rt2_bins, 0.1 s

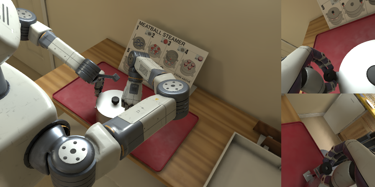R 505 -100 132, 0 0 -100, -87 -49 0, 22, tips 14 28 124, 24 65 125, 6 66 125, -10 40 64, -21 39 57. L 504 98 130, 0 0 -100, -87 -49 0, 22, tips 15 -28 124, 23 -65 125, 6 -65 125, -10 -40 63, -21 -40 56. Base. Camera -104 -450 952, 62 34 -71, 58 -80 12

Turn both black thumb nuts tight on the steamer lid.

0 128 129 128 128 128 88 236 128 128 128 128 127 127 128 127 127 128 128 126 128 129 127 128 128 128 128 128 88 235 128 127 127 128 129 128 128 128 128 128 128 128 128 128 128 128 128 128
